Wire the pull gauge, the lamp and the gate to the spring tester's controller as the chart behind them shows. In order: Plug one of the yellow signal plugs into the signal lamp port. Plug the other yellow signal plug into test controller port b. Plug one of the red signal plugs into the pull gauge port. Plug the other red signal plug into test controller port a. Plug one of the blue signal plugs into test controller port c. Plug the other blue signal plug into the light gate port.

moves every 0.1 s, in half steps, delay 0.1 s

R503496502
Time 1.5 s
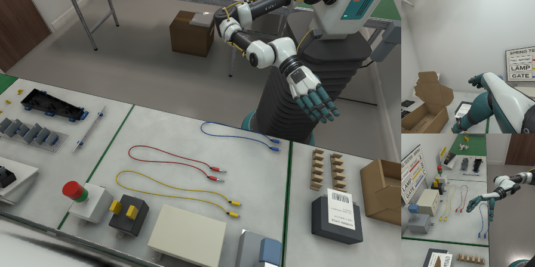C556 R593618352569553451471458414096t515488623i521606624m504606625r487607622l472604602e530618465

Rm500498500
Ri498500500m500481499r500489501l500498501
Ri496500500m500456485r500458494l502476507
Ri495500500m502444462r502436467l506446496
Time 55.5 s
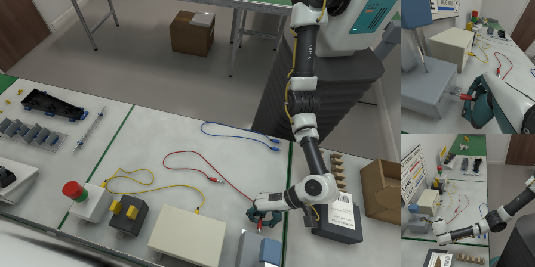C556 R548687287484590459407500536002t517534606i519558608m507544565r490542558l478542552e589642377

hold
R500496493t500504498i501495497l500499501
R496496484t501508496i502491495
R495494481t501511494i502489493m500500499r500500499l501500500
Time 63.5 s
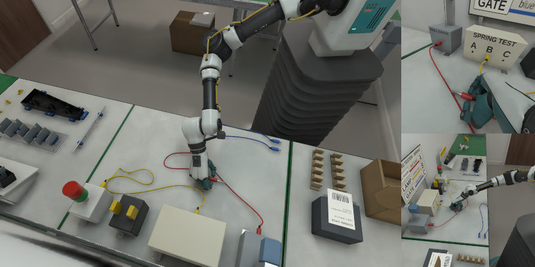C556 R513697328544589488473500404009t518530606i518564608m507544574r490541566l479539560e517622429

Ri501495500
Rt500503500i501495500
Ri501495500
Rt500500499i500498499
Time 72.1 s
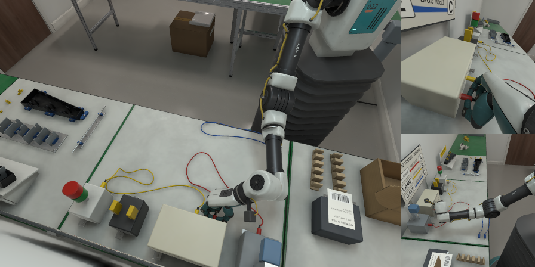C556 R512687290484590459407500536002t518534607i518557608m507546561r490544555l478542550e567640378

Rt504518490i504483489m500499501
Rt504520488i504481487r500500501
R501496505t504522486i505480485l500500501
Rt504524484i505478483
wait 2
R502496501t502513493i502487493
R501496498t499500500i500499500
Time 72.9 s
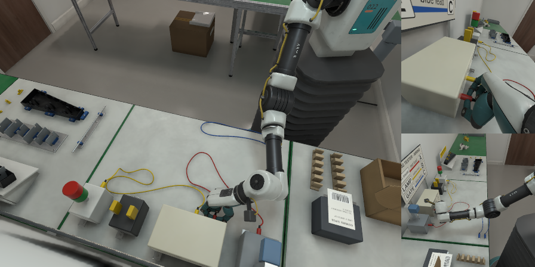C556 R512687290484590459407500536001t518534607i519556608m507545562r490544556l478542551e567640378

Rt500498500i499502500
Rt500495500i498504499
R502496501t501493501i499507499m500499503r500499502l500499501
R501494505t500494500i498507499m500499506r500497506l501497503
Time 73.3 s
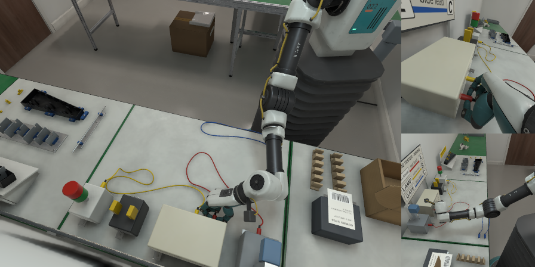C556 R512687290484590459407500536006t518531607i519560608m507545562r490544556l478542551e567639377

R506486517t500499500i499504500r500498504l500499503
R511478529t500502499m500500506r500498506l501499505
R521468547m500500506r500499505l501499504
R531464562496498502500l500500503
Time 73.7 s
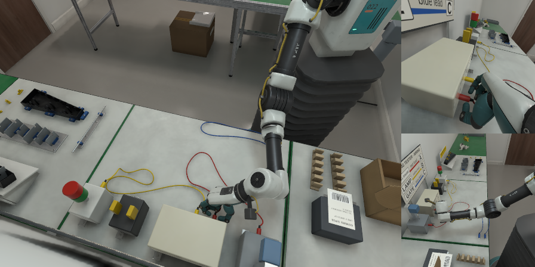C556 R513685293484590459407500536011t518528607i517565608m507544570r490541562l478540556e567643383

R540462577492492505500m500500503l500500502
R549466589488482505500r500500501l500500502
R558470599487468506500
R565476606485456505500
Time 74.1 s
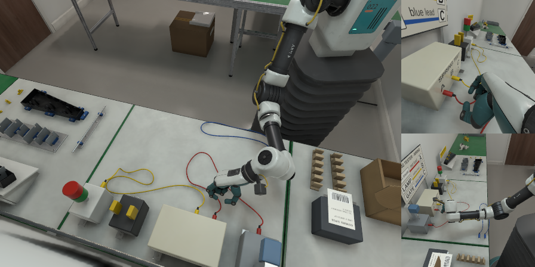C556 R520679307485587453404499530010t518529606i517565608m507544574r490540565l478540559e565653404

R576480612488444505500
R582484618489436503500
R588490619494428503500
R591498618497424501500
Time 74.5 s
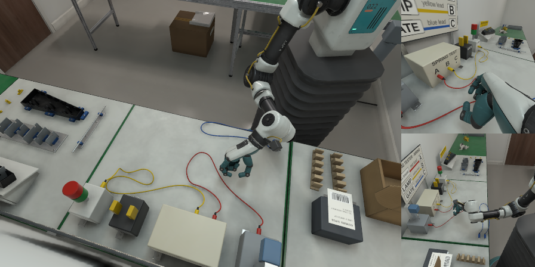C556 R535675328501583444400497495010t518529606i517565608m507544574r490540566l478539559e559654439

R591502614502420501500
R590506607506420501500
R588512598511420504500
R585518592515422506500
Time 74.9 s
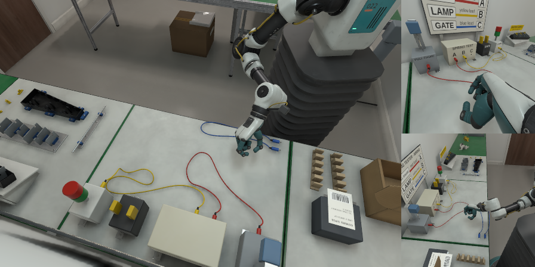C556 R550676347523584450412496453010t518529606i517565608m507544574r490540566l478539559e551643462

R579520579516426512500
R570522567515434514500
R560522552514444515500
R552524542512450514500
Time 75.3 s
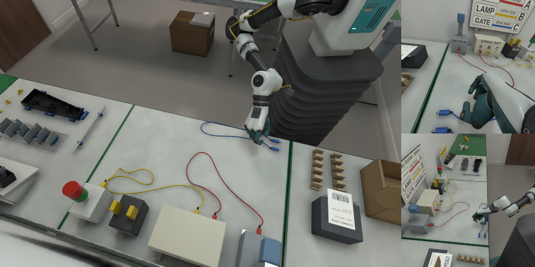C556 R566680365535590475447498415010t518529606i517565608m507544574r490540566l478539559e547631477

R543524530511458513500
R535524523509464512500
R525522512506476510500
R519520507503484506500
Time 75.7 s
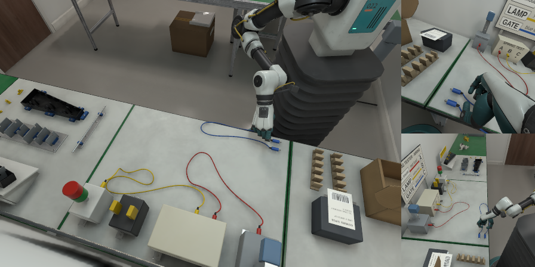C556 R572684371532594489468500405010t518529606i517565608m507544574r490540566l478539559e552633479

R512514500
R507506500502496501500
hold
hold
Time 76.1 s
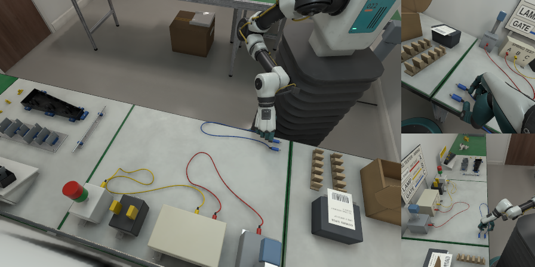C556 R574687372530595493475500403010t518529606i517565608m507544574r490540566l478539559e557635479

hold
hold
R502498497
R503500495
R504500493
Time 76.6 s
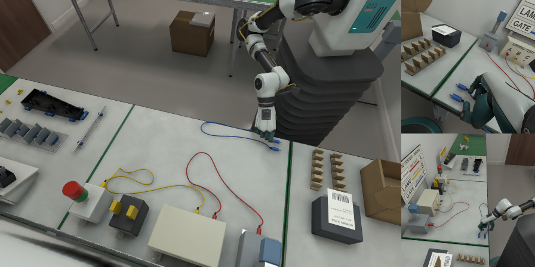C556 R574687372530595493475500403010t518529606i517565608m507544574r490540566l478539559e557636479

R503500495
hold
hold
R505500499498502499500
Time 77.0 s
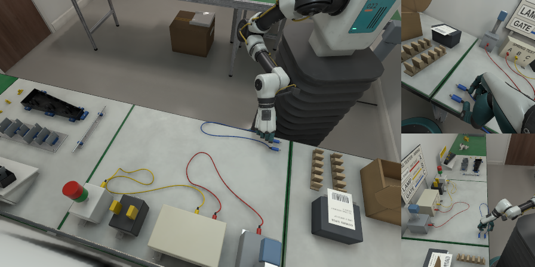C556 R574688371530595493475500403010t518529606i517565608m507544574r490540566l478539559e558636478

R515508497496504491500
R526518495495506481500
R527526493494506478500
R520530493495504481500
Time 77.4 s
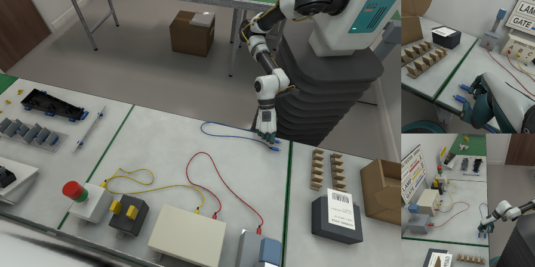C556 R577690371537592490473500404010t518529606i517565608m507544574r490540566l478539559e561637479

R513526498495502488500
R506520501
R504516505
R504512505
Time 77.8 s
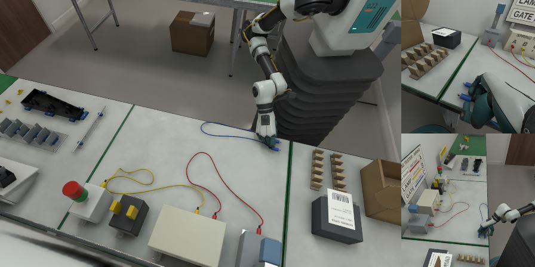C556 R580695371543589487472499404010t518529606i518565608m507544574r490540566l478539559e563637479

R506512506
R504510505
hold
hold
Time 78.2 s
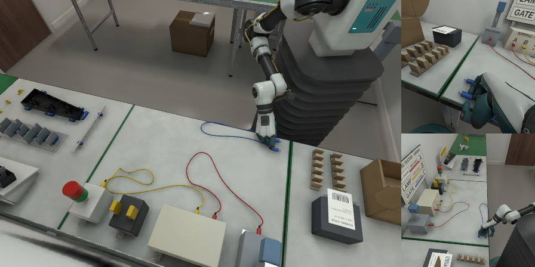C556 R580697372543589487472499404010t518529606i518565608m507544574r490540566l478539559e565638480

hold
Rt499503500i500496500
Rt500505500i501495500
hold
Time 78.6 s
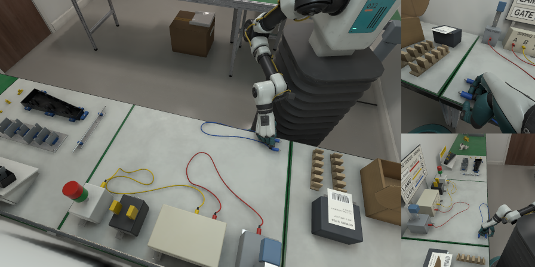C556 R580697372543589487472500404006t518531606i518562608m507544574r490540566l478539559e565637480

Ri501495500
Ri500495500
Rt500499499i500499499
Rt500503498i501495498m500500499r500500499l501500499
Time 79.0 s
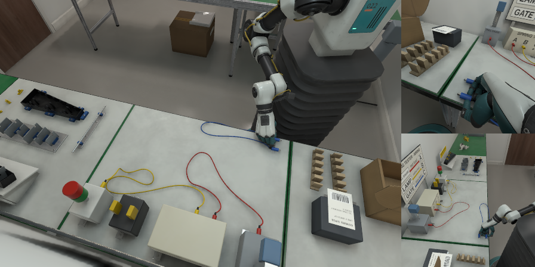C556 R580697372543589487472500404003t518533606i518559608m507544574r490540566l478539559e565637480

Rt500507497i501493496m500500497r500500497l501500497
Rt500505498i501495498
Rt500503499i500497499m500500497r500500497
Rm500500497r500500497l500500498
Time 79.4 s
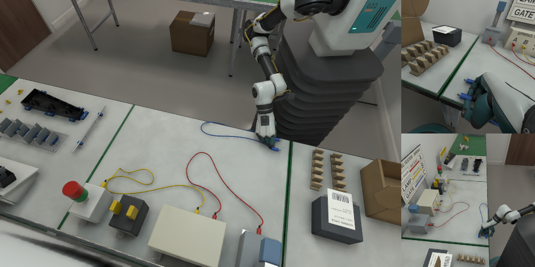C556 R580697372543589487472500404002t518534606i519558607m507544571r491540563l479539556e565637480

Rm500500497l500500498
Rm500500497r500500497l500500498
hold
R498494496500502500500m500501498r499501498l500501499
R491482492
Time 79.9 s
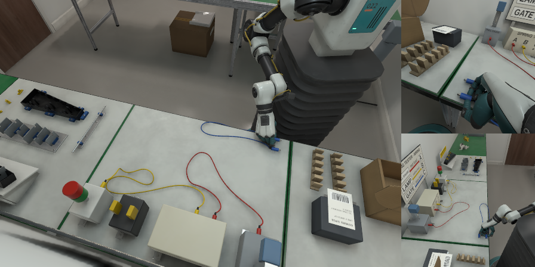C556 R580697372543589487472500404002t518534606i518558608m507544567r491540559l479540554e564637480

R480470483501506498500
R469458470502514497500
R458456457503524495500r500502499l500500499
R449454437501534494500
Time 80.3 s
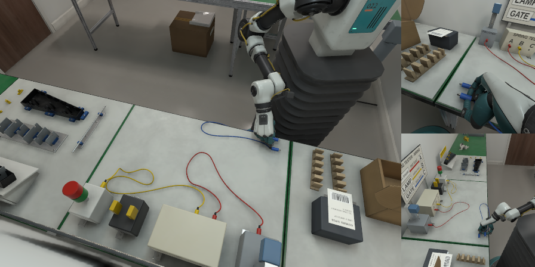C556 R575691369544589485466501406003t518534606i518558608m507545566r490541559l478541553e554635477

R439458422500542493500
R426464408498550496500i501496498m500500499
R415468404497554498500t500504498i501495497m500500498r500500499l501501499
R404474402495556501500t500505498i501494497
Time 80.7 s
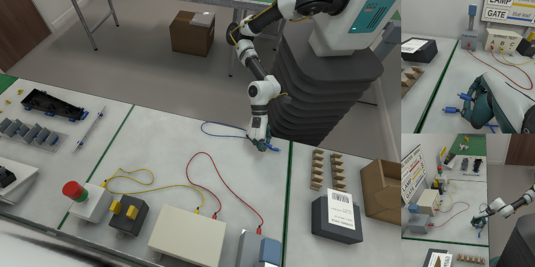C556 R563684354542587473442502419003t518534606i518558608m507545565r490542558l478541552e543637464

R399478408494554503500t500506497m500500498l500501499
R390482415495554504500i501493497r500501499
R385486423495554504500t501507496
R379490429495554504500t501508496i502492496
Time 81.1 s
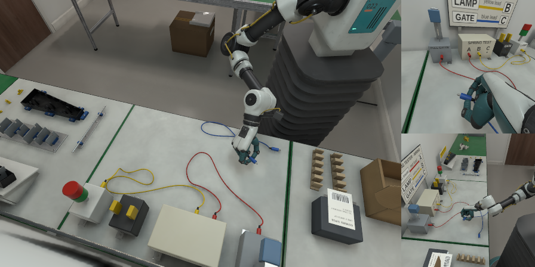C556 R543680337529586458418500443002t517534606i518557608m507545563r490543557l478542551e537639450

R376494434496556507500t501508497
R375496440497558505500
R372500446498560503500
R373504448500562500500
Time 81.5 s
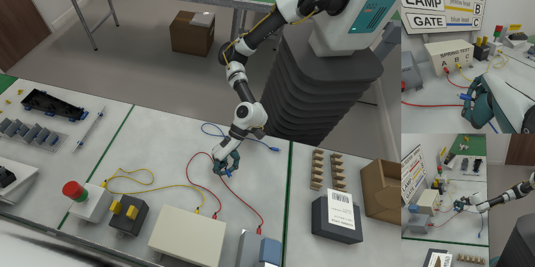C556 R518679324510585448403496475002t517534606i520557608m507545563r490543556l478542551e536642434

R374510449504562498500
R387516447508562495500
R406522451510556494500
R435526457513546494500
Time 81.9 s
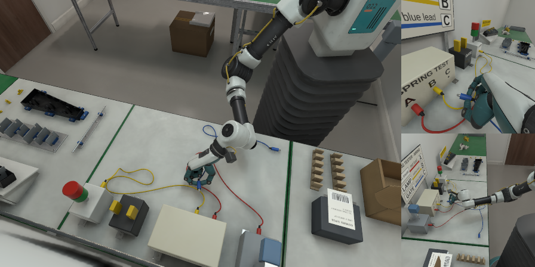C556 R494681315492586450401499514002t517534606i520557608m507545563r490543556l478542551e541644411

R460526465515532495500
R480522474512520495500
R493516484508510498500
R501508494t502507497i500493497
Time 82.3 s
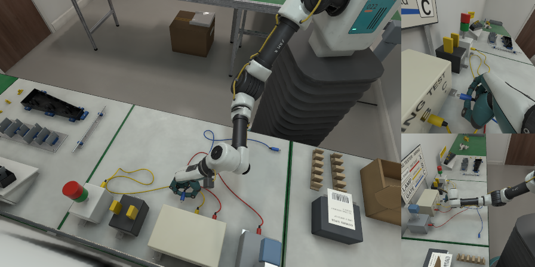C556 R486686308486590459406500533002t517534606i520557608m507545563r490543556l478542551e547641395

Rt502504498i500496498r500500499l500500499
Rl501500500
Rt501503498m500500501r500499501
Ri500496498l501499501
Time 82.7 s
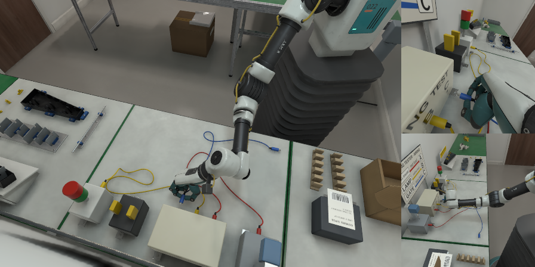C556 R486687308485590460406500534002t519534606i519558608m507545563r490543556l478542551e548641394

Rm500500502l500499501
R501496503
R501494505
hold
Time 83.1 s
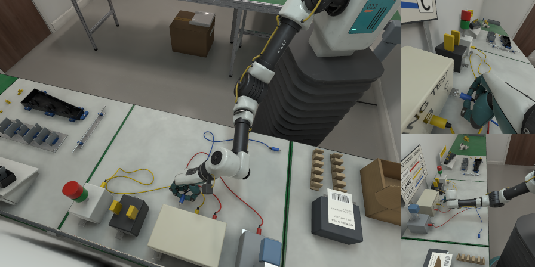C556 R486687308485590460406500534002t519534606i518558608m507545565r490542557l478541552e548641394

hold
hold
R499496490500496500500
R496496479500490500500
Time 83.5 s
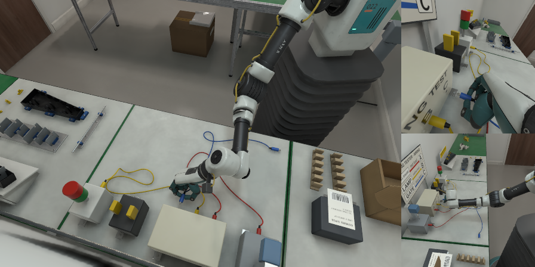C556 R486687308485590460406500534002t519534606i518558608m507545565r490542557l478541552e548641394

R493496473497488501500
R494498475497490501500
R495496481
R497496485
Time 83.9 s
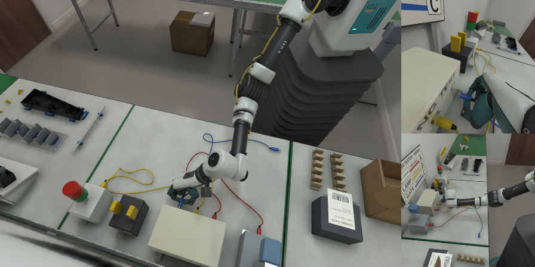C556 R484687303488590458404500528002t519534606i518558608m507545565r490542557l478541552e548639390

R499494490
R499496495
R502496497
R502496497
